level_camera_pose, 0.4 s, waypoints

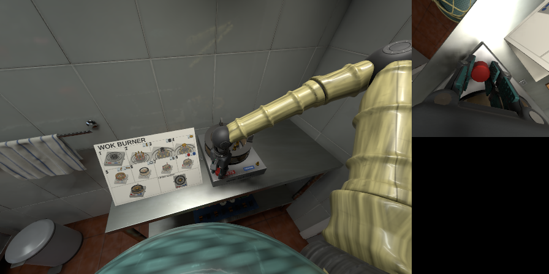R 65 593 377, 0 100 0, -71 0 71, 32. Base. Camera 679, 0 69 72, 100 0 0
R516648344500600500429500571032 B500500500

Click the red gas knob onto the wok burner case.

R516648344500600501429499571050
